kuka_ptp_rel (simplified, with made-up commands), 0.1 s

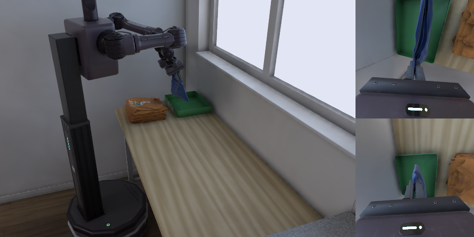R joints 93 17 -104 89 -76 -19 87, 556 -62 227, 36 -11 -93, -89 24 -38, 4. L joints 94 29 -106 87 -60 -12 42, 604 91 228, 37 -10 -93, -89 24 -38, 4. Torso joints 830. Base. Camera -509 -1551 892, 51 73 -45, 82 -58 -1

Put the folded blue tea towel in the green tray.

R: PTP_REL {A1 0.51, A2 -0.23, A3 -1.03, A4 -0.99, A5 1.11, A6 0.78, A7 -0.76}
R: GRIP(0.0)
L: PTP_REL {A1 -0.25, A2 -0.95, A3 -0.03, A4 -1.86, A5 0.28, A6 0.49, A7 -0.75}
L: GRIP(1.8)
